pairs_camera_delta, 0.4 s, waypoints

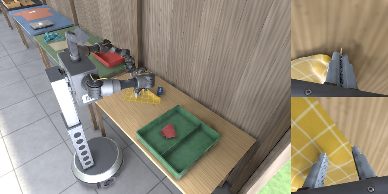R -70 -18 1777, -11 67 73, -54 58 -61, 44. L -142 -213 2083, 17 90 40, 84 -35 42, 2. Base. Camera 1252, 1 -75 -66

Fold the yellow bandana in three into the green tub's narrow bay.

R: position x=-92 y=-14 z=+24 rotation rx=-3.4 ry=-5.4 rz=-10.6 | L: position x=+0 y=+0 z=+0 grip=-2 | base forward=+0 left=+0 turn_left=+0.0
